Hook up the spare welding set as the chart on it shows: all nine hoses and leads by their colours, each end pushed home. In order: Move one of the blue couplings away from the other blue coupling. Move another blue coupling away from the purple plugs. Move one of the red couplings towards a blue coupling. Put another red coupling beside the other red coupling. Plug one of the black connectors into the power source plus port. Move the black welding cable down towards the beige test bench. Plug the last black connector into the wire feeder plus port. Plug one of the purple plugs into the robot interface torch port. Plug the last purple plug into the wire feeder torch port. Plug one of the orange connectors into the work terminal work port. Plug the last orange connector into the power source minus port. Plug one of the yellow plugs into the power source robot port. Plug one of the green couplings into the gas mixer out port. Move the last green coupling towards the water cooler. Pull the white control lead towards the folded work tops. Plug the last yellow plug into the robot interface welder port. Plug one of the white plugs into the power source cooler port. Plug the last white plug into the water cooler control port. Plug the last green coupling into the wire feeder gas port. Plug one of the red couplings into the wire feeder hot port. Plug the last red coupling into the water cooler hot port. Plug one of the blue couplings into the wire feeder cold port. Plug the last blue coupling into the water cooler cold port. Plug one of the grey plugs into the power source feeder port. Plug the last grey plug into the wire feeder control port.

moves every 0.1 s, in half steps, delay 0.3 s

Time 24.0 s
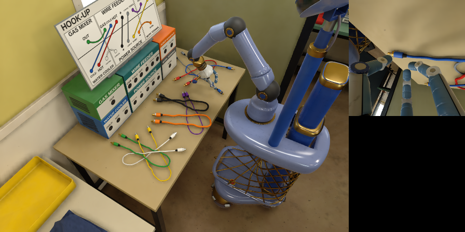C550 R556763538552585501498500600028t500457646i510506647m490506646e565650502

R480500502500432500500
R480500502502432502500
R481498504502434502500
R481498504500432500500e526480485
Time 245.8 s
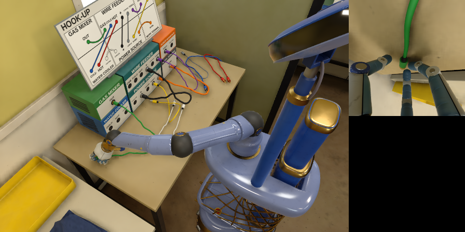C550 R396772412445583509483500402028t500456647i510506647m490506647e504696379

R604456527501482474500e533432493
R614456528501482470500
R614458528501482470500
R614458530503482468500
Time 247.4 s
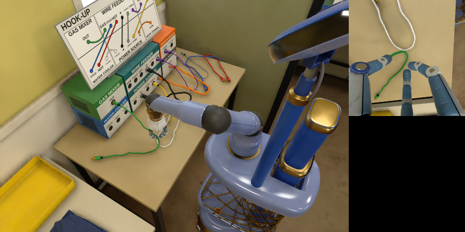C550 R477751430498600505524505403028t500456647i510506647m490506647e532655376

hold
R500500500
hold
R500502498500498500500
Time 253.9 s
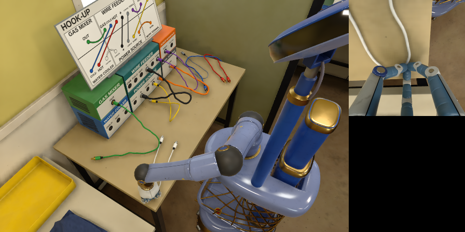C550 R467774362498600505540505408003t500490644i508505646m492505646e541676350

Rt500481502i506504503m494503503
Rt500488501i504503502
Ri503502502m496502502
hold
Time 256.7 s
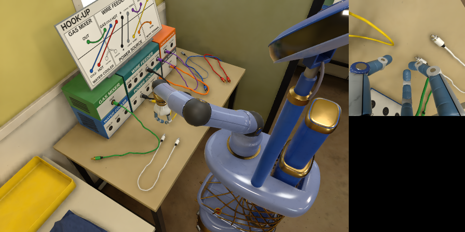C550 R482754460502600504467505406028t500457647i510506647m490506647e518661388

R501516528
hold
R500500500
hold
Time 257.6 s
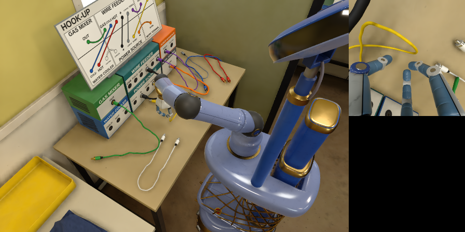C550 R483759473502600505464505407028t500457647i510506647m490506647e510665400

R518546484
R509546491
R503542494500498500500
R506526484500492500500
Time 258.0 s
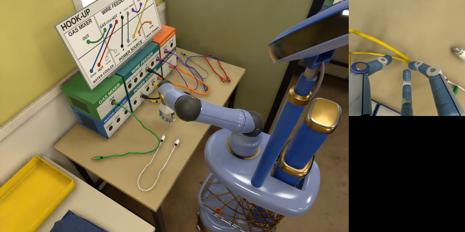C550 R487767469502600505464505407028t500457647i510506647m490506647e510666398

R509512469500484500500
R512502461500480500500
R514502459500480500500i501501501m499502501
R516502461498480500500i503501502m498503502
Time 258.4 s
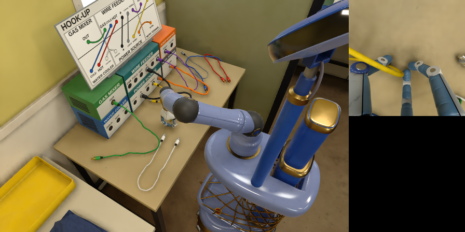C550 R489774466502600505468505406027t500457647i510506646m490505646e509668398

R518500462498478500500i504502503m498505503e520484480
R520500462496478500500i505503503m497506503
R524500460496478500500i505504503m498507503
R530500461494476499500
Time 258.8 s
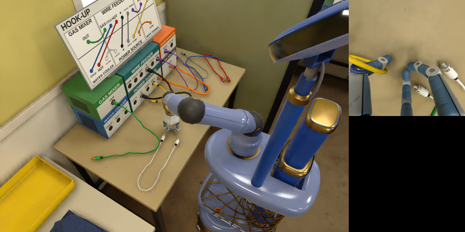C550 R492774458500600505482505402027t500457647i509505646m490505646e513664393

R532500461494476499500
R534500463492476499500
R536500464492476497500
R538498466492476497500i496498497m501495497
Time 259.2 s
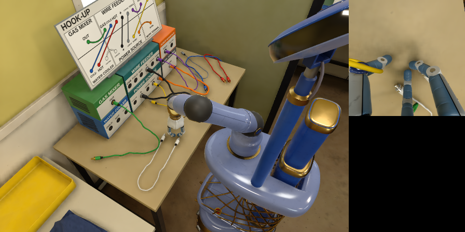C550 R497774449499600502500502400031t500456647i512507648m489509648e519659391

R538498466492476497500i494496495m502492495
R536498466492476497500i495497497
R536496466492476497500i499499500m500499500
R536496466492476497500i501501501m499503502
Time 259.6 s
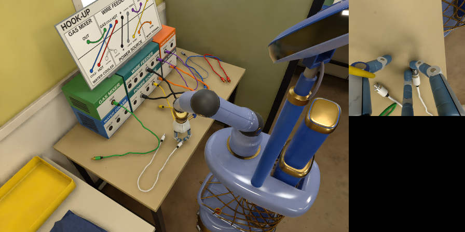C550 R505774442500600496518496402031t500456647i512507647m489507647e524653391

R536496464492476497500i502501501m499504503
R536496464494476497500m500505503e525484495
R533492469494476497500m500504502e525486495
R515478488496484498500m500502500
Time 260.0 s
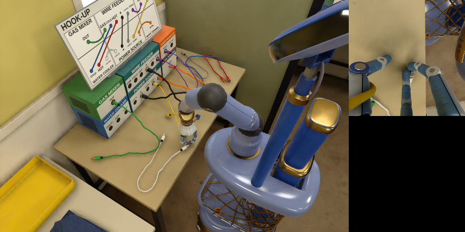C550 R512773435503600492533491406027t500456647i509505646m490504646e530648393

R497460510m500499499
R488448521502500500500m500498499
R486442523504500502500
R484434522506500503500
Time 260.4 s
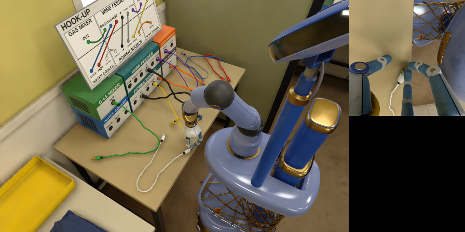C550 R518770430506599488547486413029t500456647i510506646m490508648e535644393

R481428524508500503500
R482432522508500503500
R484442518506500503500
R491464511504500500500
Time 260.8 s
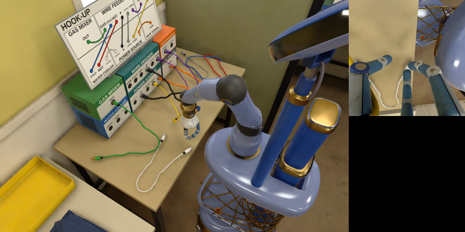C550 R514756435505599490548489413029t500457647i510506646m490506647e545639393

hold
R498498502
hold
hold
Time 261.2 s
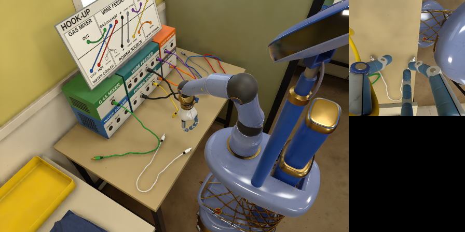C550 R512746438503600494548493413028t500457647i510506646m490506647e553636391

hold
R499522508
R500544516498500500500
R500554520
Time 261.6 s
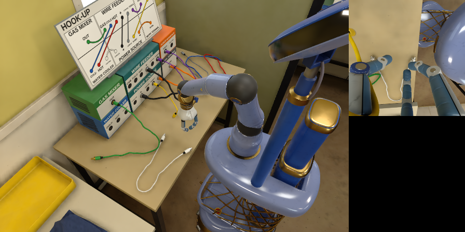C550 R512746438504600494548493412028t500457647i510506646m490506647e552637391

R500556520498500500500
R502556520
R502556522
R502554520500500500500
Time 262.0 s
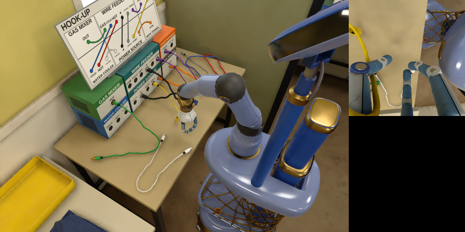C550 R512756442504600492548491413028t500457647i510506646m490506647e544639395

R500548518498502500500
R501528512
hold
hold
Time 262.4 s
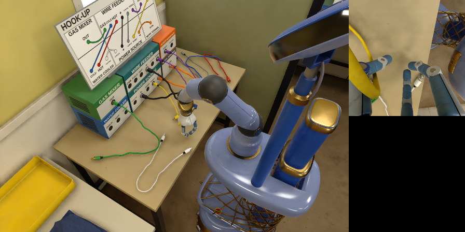C550 R512768446506599491548490413028t500457647i510506646m490506647e531645400

hold
hold
hold
Rt500478500
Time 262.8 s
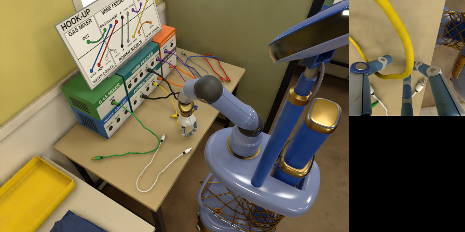C550 R512770447505599491547490412028t500457647i510506646m490506647e528647402

Rt500483501
Rt500484500
Rt500489500
Rt500490500
Rt500491500
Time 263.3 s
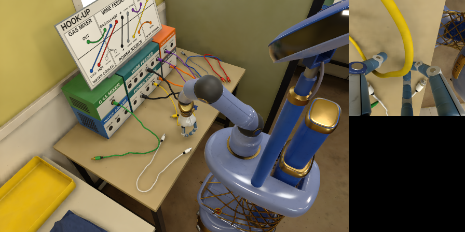C550 R512770447505599491547490412039t500442648i510506646m490506647e528647402

Rt500492499
Rt500492499
Rt500492499
Rt500493499
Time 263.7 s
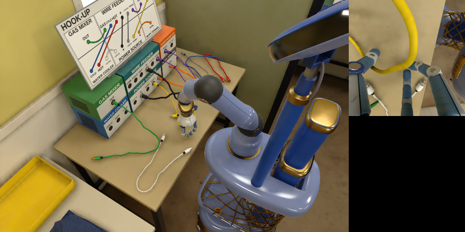C550 R512770447505599491547490412047t500430648i510506646m490506647e528647402

Rt500492498
Rt500492497
Rt500492497
Rt500493497
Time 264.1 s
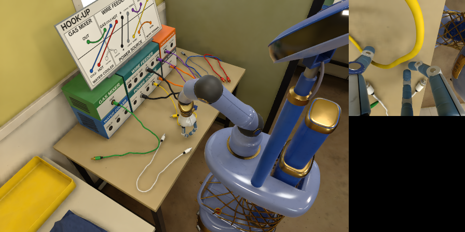C550 R512770447505599491547490412053t500420646i510506646m490506647e528647402

Rt500495498
hold
hold
hold
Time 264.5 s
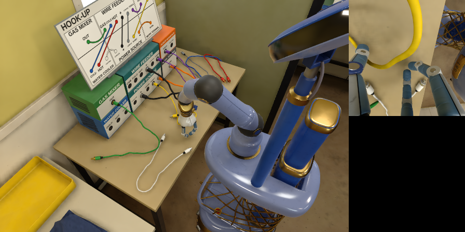C550 R512770447505599491547490412060t500410643i510506646m490506647e528647402

R500478500
R500454500
R498440498
R496436498
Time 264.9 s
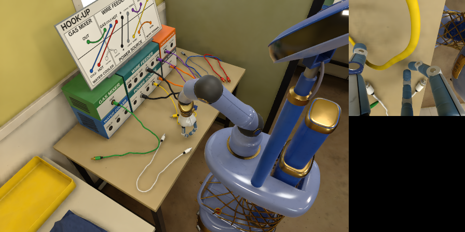C550 R512770447505599491547490412061t500407642i510506646m490506647e528647402

R497426494e556474480
R497418492
R495422491e553482477
R497434494e530496467
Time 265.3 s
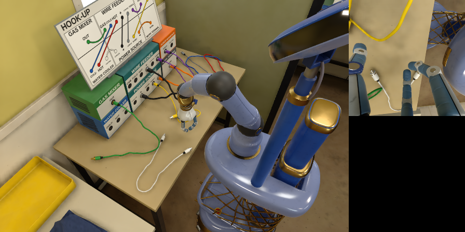C550 R512756447504599491547490412061t500407642i510506646m490506647e537641399

R498460496e509504473
R498486498
hold
hold
